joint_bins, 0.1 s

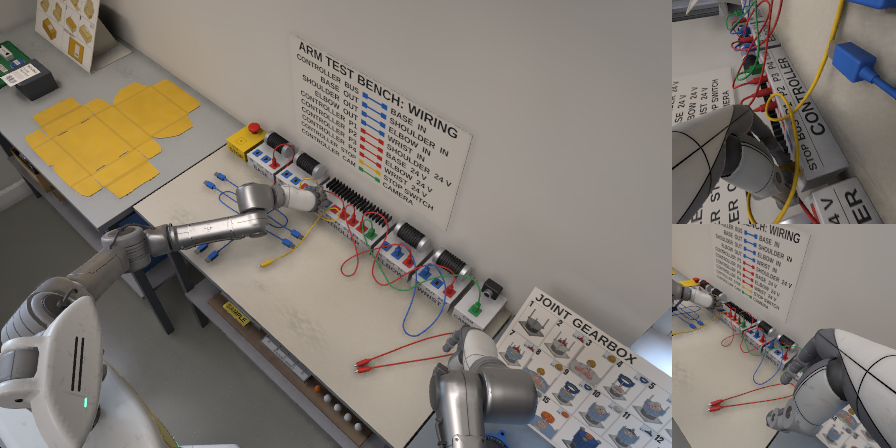R joints 72 98 -56 120 112 -52 26, 562 -330 1123, -12 32 -94, 93 37 0, 23, tips 14 24 136, 16 79 138, 7 47 80, -11 43 71. L joints 38 42 -40 81 30 -22 -45, 850 289 867, 86 26 -44, -30 95 -2, 0, tips 18 -40 122, 19 -60 123, 7 -49 67, -11 -47 60. Torso joints 680. Base. Camera 132 -455 2058, 44 42 -79, 69 -73 0

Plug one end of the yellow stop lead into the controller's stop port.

128 128 128 128 128 128 128 164 127 121 127 129 134 126 128 128 128 128 128 128 128 128 128 128 128 128 128 0 128 128 128 128 128 128 128 128 128 128 128 128 128 128 128 128
